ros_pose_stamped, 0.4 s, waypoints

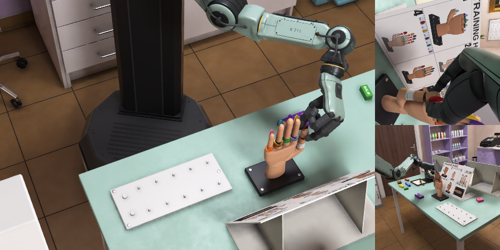R 483 564 185, 37 -59 -72, 85 53 0, 10, tips 20 35 148, 21 76 150, 8 53 90, -13 49 79. Base. Camera 1562 367 1562, -60 -8 -79, -14 99 1
pose: {position: {x: 0.4827, y: 0.5636, z: 0.1849}, orientation: {x: 0.450, y: 0.811, z: -0.181, w: 0.326}}
gripper: {position: 0.0105}
thumb: {thumb_x: 0.0197, thumb_y: 0.0348, thumb_z: 0.1484}
index: {index_x: 0.0206, index_y: 0.0761, index_z: 0.1503}
middle: {middle_x: 0.0078, middle_y: 0.0527, middle_z: 0.0898}
ring: {ring_x: -0.0133, ring_y: 0.0485, ring_z: 0.0793}
base: {forward: 0.0000, left: 0.0000, turn_left: 0.000}

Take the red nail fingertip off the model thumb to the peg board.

pose: {position: {x: 0.4827, y: 0.5635, z: 0.1849}, orientation: {x: 0.450, y: 0.811, z: -0.181, w: 0.326}}
gripper: {position: 0.0052}
thumb: {thumb_x: 0.0197, thumb_y: 0.0383, thumb_z: 0.1484}
index: {index_x: 0.0209, index_y: 0.0725, index_z: 0.1500}
middle: {middle_x: 0.0078, middle_y: 0.0527, middle_z: 0.0899}
ring: {ring_x: -0.0133, ring_y: 0.0486, ring_z: 0.0787}
